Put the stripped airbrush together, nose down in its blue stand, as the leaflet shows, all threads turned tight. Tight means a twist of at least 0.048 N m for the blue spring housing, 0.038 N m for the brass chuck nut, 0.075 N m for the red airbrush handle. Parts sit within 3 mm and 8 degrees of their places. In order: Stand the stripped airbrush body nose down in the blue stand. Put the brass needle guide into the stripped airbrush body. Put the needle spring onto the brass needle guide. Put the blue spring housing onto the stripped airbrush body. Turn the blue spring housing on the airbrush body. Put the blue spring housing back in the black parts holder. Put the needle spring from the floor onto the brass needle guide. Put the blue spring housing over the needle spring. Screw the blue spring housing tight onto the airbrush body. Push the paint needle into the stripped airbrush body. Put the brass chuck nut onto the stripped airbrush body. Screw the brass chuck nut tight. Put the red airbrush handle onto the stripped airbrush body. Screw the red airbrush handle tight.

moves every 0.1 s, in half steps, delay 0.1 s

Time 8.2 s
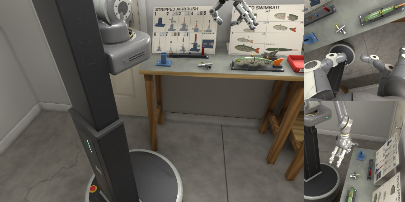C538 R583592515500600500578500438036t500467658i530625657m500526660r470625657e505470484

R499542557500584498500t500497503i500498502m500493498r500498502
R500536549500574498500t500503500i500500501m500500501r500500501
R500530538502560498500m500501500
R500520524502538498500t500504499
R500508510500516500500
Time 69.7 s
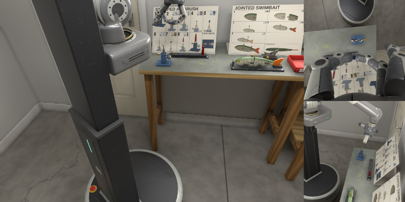C538 R518601558487597481404492526005t500484657i530595676m500512660r470595676e523485485

R469540489500404500500
R469538489500404500500
R470540487498404500500
R472540487498404500500e492504515
R473538490500410500500e495504509
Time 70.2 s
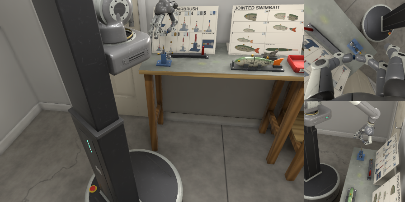C538 R511613555507597477422491438005t500484657i530595676m500512660r470595676e520488491

R476534488500420500500e495500505
R481526491500442500500
R489520494500466500500
R496516497500482500500
R498510500
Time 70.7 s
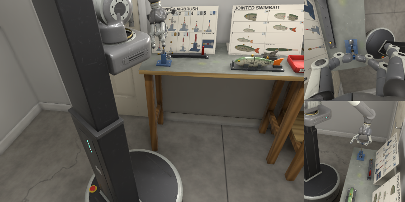C538 R506621553518597484468491406005t500484657i530595676m500512660r470595676e519488494

R500506498t500503499m500495498
Rt500502500i500502499m500497499r500502499
Ri500507497r500506497
R500500500t500502499i500509496r500509496
Ri500508496r500508496
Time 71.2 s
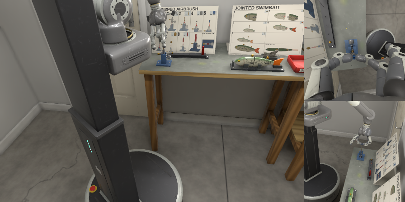C538 R506622553518597485469491405006t500483658i530599674m500513660r470598674e519489494

Ri500506497r500506497
hold
hold
hold
R500504500
R500508500i500501499r500501499
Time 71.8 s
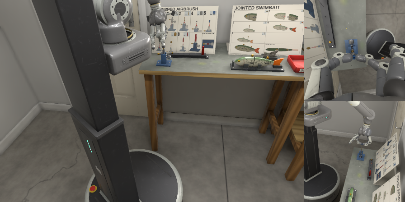C538 R506622553518597485469491405006t500483658i530606671m500513660r470606671e519489494

R502512500
R502518500
R502520500
R502520500
R500516500502502500500
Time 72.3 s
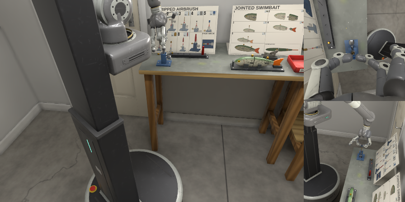C538 R507626553518597485469491405006t500483658i530607670m500513660r470607670e519492496

R500514500
R502510500
R502506500
R500502500
hold
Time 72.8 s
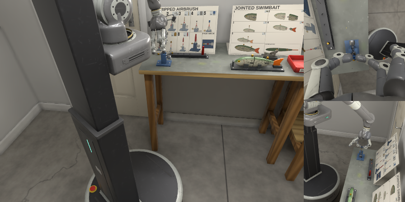C538 R507630553518597485468492406006t500483658i530607670m500513660r470607670e520494497

hold
hold
R500502500
R500506500
R498512500
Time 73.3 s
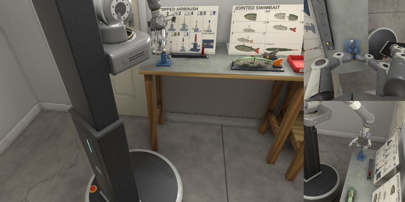C538 R507630553518597485468492406006t500483658i530607670m500513660r470607670e520494497

R498516500
R498516498500502500500
R498514498
R498510500
R498506500
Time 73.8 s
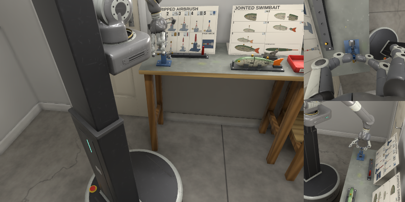C538 R506634553518597485467492406006t500484657i530607670m500513660r470607670e520496499

Ri500499501m500496498
R498504498t500503499i500497502m500495498r500497502
Ri500493504m500494497r500494503
Rt500504499i500493504r500492504
Ri500493503m500493497r500493504
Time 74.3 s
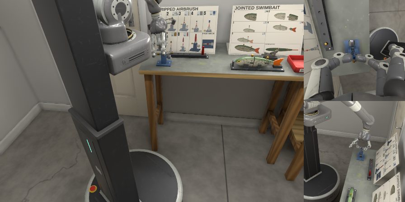C538 R506634553518597485467492406005t500484657i530603672m500512660r470603672e520497499

Rt500504498i500495503r500495503
Ri500495502r500496502
R498502500
R498500500
R498496500
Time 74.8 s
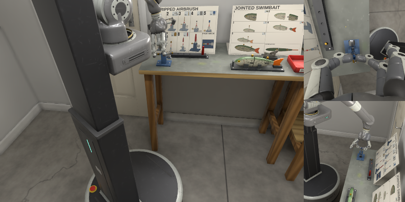C538 R506634553518597485467492406005t500484657i530595676m500513660r470595676e520497499

R498490500
R498482500
R498478500
R500474498
R502470500e500486488
